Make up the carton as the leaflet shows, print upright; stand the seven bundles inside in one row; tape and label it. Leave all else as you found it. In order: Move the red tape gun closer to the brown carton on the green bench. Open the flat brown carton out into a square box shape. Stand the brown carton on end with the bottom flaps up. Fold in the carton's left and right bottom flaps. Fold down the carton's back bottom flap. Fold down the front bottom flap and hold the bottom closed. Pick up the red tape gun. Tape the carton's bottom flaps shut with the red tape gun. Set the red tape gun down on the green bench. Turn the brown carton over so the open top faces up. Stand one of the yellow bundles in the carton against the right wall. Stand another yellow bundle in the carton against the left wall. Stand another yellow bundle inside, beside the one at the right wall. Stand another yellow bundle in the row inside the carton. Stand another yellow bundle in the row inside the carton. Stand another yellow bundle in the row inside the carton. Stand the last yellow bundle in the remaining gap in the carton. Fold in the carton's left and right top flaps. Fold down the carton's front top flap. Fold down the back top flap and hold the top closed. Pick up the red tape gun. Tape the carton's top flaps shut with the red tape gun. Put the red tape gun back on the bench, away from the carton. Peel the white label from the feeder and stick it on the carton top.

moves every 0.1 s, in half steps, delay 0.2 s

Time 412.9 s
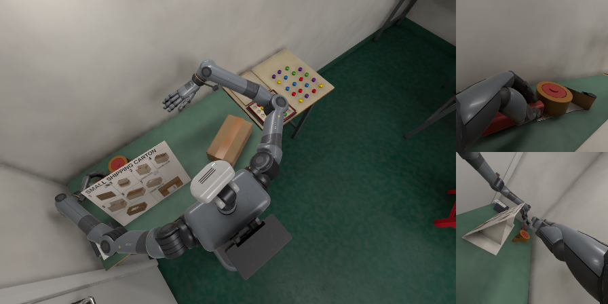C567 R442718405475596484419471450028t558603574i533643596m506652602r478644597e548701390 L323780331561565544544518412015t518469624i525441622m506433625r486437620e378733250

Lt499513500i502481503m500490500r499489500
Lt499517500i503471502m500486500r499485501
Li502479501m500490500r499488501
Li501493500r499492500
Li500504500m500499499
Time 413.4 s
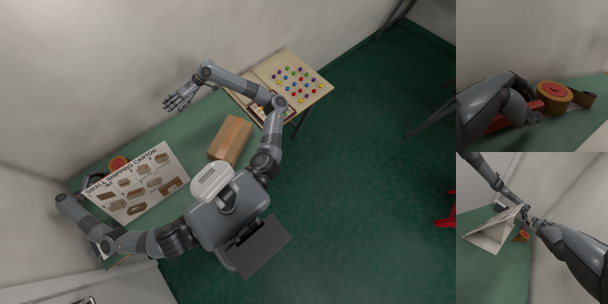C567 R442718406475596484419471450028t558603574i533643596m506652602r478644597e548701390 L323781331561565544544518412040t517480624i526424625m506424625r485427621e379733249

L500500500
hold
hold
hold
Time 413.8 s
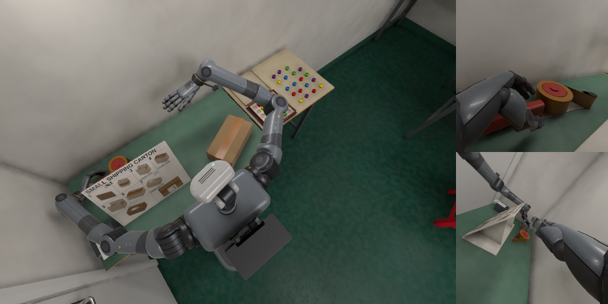C567 R442718405475596484419471450028t558603574i533643596m506652602r478644597e548701390 L323780331561566544544518412053t517488624i527418625m506419624r484419621e378733249

L497472497
L494446497
L493434493
L495440494e492474477
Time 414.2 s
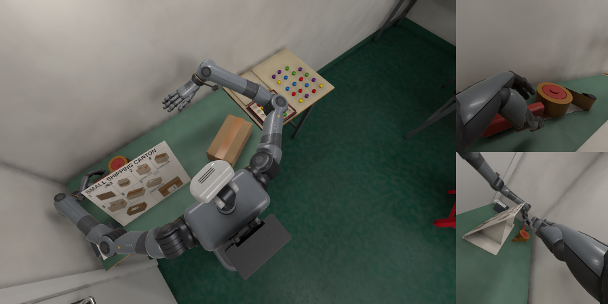C567 R442718406475596484419471450028t558603574i533643596m506652602r478644597e548701390 L322777331561566544544518412052t517488624i527419625m506419624r484419621e378732249

L497464497
L499488499
L500500500
hold
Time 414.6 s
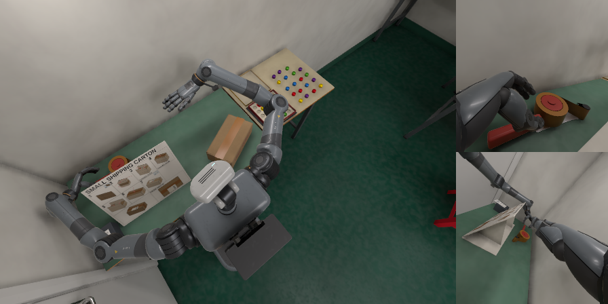C567 R442718405475596484419471450028t558603574i533643596m506652602r478644597e548701390 L321767330561566544544518412052t517488624i527419625m506419624r484419621e377728244

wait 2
Li500499500
Lt500506501i501492502m500496501r501506499
Lt500515500i501485501m500488501r502525488
Lt500521499i502479499m500480501r503537469
Lt500519497m500479499r502534456
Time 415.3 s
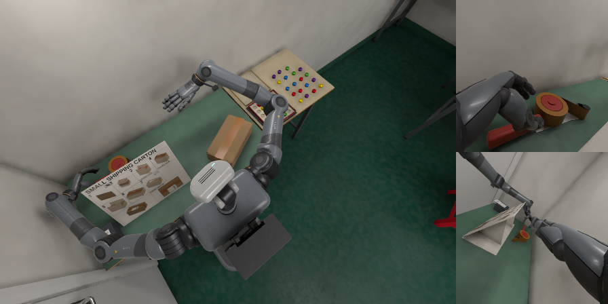C567 R442718406475596484419471450028t558603574i533643596m506652602r478644597e548701390 L321767330561566544544518412055t517489624i527417625m506418624r484420621e377728244

Li501489498m500485499r501517459
hold
Lr500500491
Lr500500497
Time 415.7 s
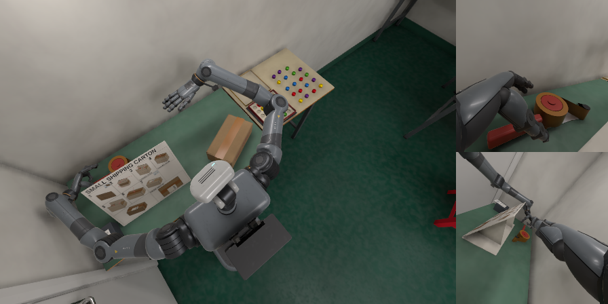C567 R442718406475596484419471450028t558603574i533643596m506652602r478644597e548701390 L321767330561566544544518412096t517510622i529396624m506395625r487460578e377728244

L500488503t500489502i500504501m500504500
L501454510t500484502i499509501m500510500
L501422516t500482502i499511501m500512500r500500499
L503408519t500487500i499509499m500512500
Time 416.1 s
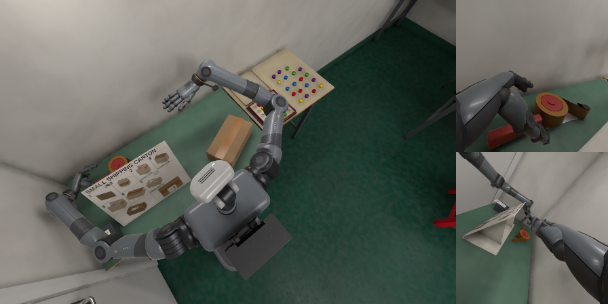C567 R442718406475596484419471450028t558603574i533643596m506652602r478644597e548701390 L321766330561565544544518412096t517511622i529396624m506394625r487460568e377728244

L506406516t500488500i499508499m500512500
L509402513t500487500i499509499m500512500
L515398513t500485500i499511500m500512500e495458483
L525396515501498501500i499512500m500512500
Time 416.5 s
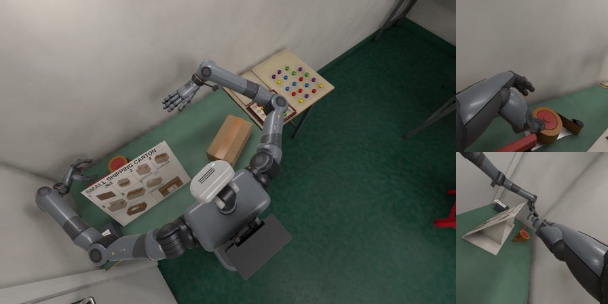C567 R442718406475596484419471450028t558603574i533643596m506652602r478644597e548701390 L322748334561566544544518412066t517491624i528410625m506408625r487460567e375722242

L535402517501494507500t500498500i499512500m500512500
L549410523502488517500t500499500i499510500m500510500
L561418528503484527500t500498500i500505500m500505500
L572422531503482530500t500497500i500503500m500503500
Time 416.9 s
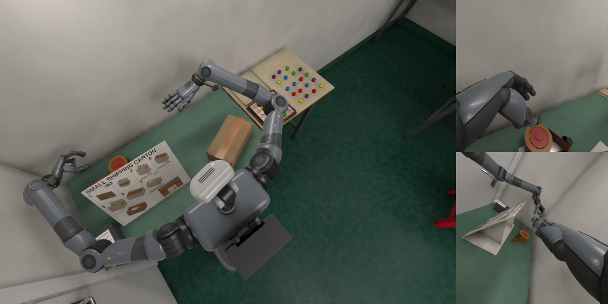C567 R442718406475596484419471450028t558603574i533643596m506652602r478644597e548701390 L327726337559567545546519413038t517478624i526423625m506423625r487460567e375713236

L567436528505484526500t500497499i500502499m500502499
L540466517t500501500i500501500m500501500
L512490508t501500500
L497502500500500500500t500501500
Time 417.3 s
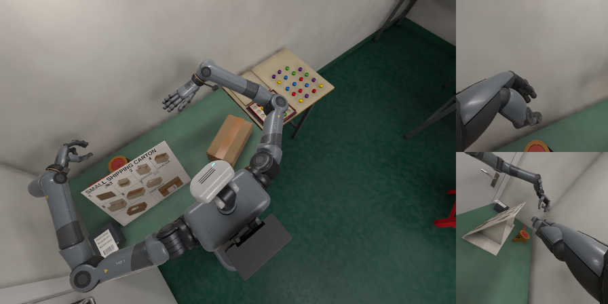C567 R442718405475596484419471450028t558603574i533643596m506652602r478644597e548701390 L339709343538576553551531420031t517476624i526429625m506429625r487460567e378702223

L497502500
hold
L503498500
Lt500499500
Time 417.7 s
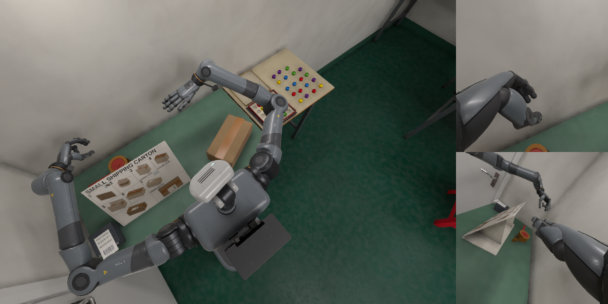C567 R442719406475596484418471450028t558603574i533643596m506652602r478644597e548701390 L341708344536576554552532420031t517477623i526430625m506430625r487460567e378701223

hold
L497502500
L499502499e500494500
hold
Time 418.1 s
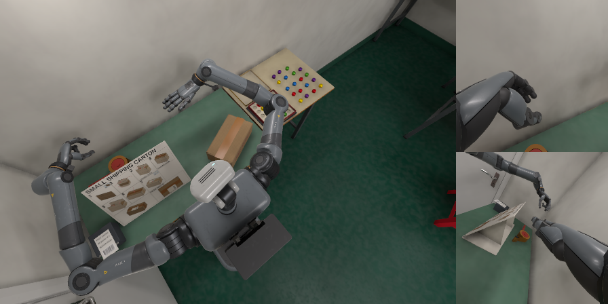C567 R442718406475596484419471450028t558603574i533643596m506652602r478644597e548701390 L341708344536576554551532420031t517477623i526430625m506430625r487460567e378701223

L500500500
hold
hold
B495500505
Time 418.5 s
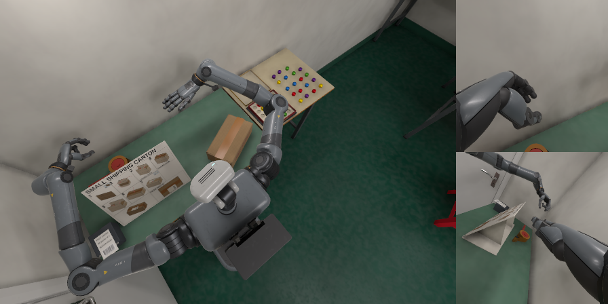C567 R442718406475596484419471450028t558603574i533643596m506652602r478644597e548701390 L341709344536576554551532420030t517476623i526430625m506430625r487460567e378700223

B482500516
B467499531
R505492488 L505492485 B454498544
R506490482 B446497550
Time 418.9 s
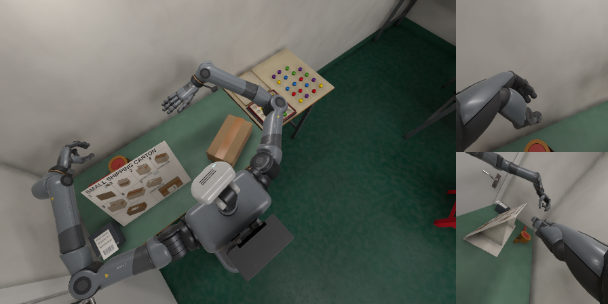C567 R441720402476596483420471448028t558603574i533643596m506652602r478644597e548701389 L341710338535576554553531421030t517476623i526430625m506430625r487460567e381700218

B443497551
B447498546
B455498538
B468499527
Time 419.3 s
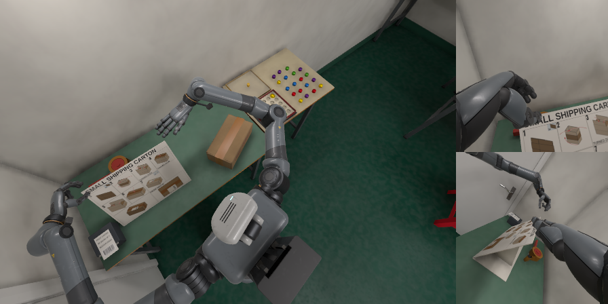C567 R437718374478596481428471437028t558603574i533643596m506652602r478644597e545701378 L348708297527576559563532430030t517476623i526430625m506430625r487460567e404700185

B484500514
R496502505 L495504507
R496506509
hold
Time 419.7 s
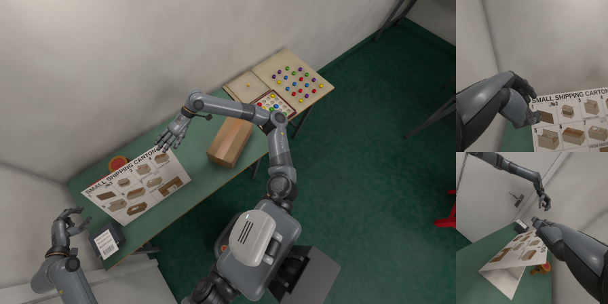C567 R438718357480596479434471431028t558603574i533643596m506652602r478644597e544701370 L356708272521576562570532436030t517476623i526430625m506430625r487460567e422700165

hold
hold
hold
hold
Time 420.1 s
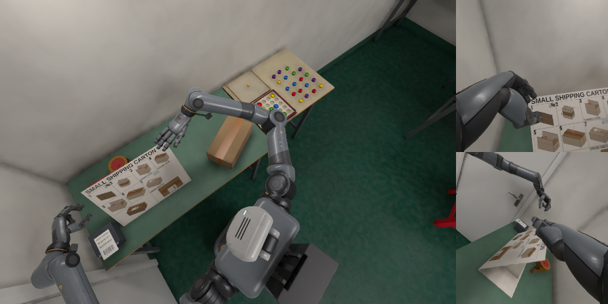C567 R438719359480596479433471432028t558603574i533643596m506652602r478644597e545701370 L355709275522576561569532435030t517476623i526430625m506430625r487460567e421700166

hold
hold
hold
Le495516503
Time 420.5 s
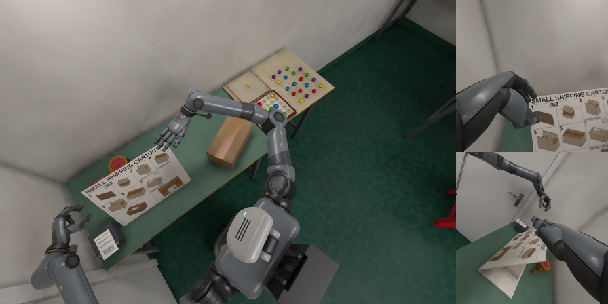C567 R438719359480596479433471432028t558603574i533643596m506652602r478644597e545701370 L355709275522576561569532435030t517476623i526430625m506430625r487460567e421700166

Re501496502 Le493540508
L501504502e492558514
Le489566522
Le490570528
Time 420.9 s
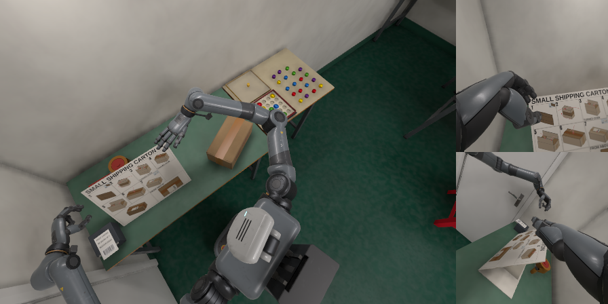C567 R438719358480596479433471431028t558603574i533643596m506652602r478644597e545701370 L355708274522576561569532436030t517476623i526430625m506430625r487460567e421704166

Le492566532
Le492568541
Le494556540
hold
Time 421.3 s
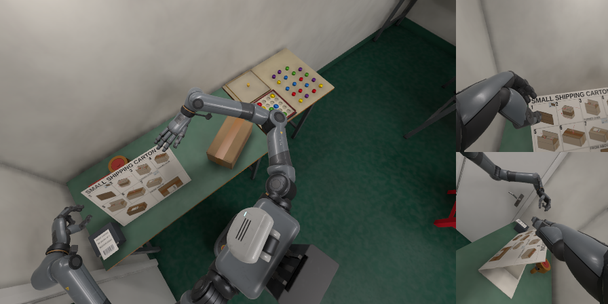C567 R438719358480596479433471431028t558603574i533643596m506652602r478644597e545701370 L355709274522576561570532436030t517476623i526430625m506430625r487460567e419719172

hold
hold
L506530478497490515500
L513560457497482531500e558546439
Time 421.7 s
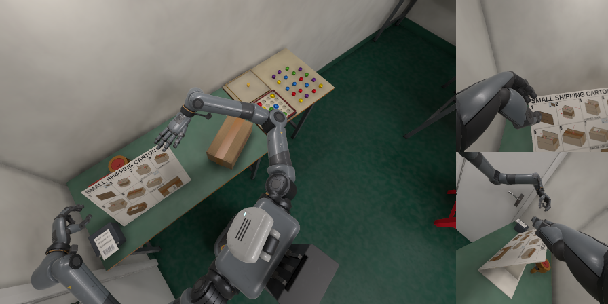C567 R438719359480596479433471431028t558603574i533643596m506652602r478644597e545701370 L355709275522576561570532436030t517476623i526430625m506430625r487460567e418726177

L518572445495478537500e573556433
L518570445495478537500
L517572448495478537500
L516570450496480534500
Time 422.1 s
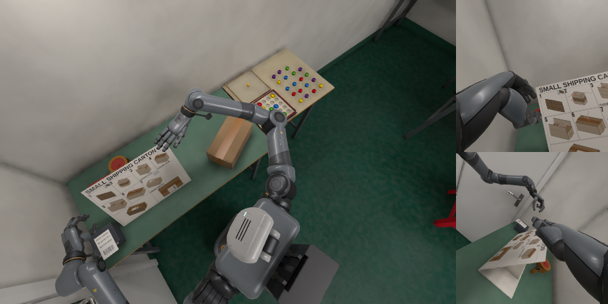C567 R438719358480596479433471431028t558603574i533643596m506652602r478644597e545701370 L357721265496580560569545444030t517476623i526430625m506430625r487460567e428734167

L517564448496484527500
L514560447496486522500
L512560443496486522500
L512560443497488520500
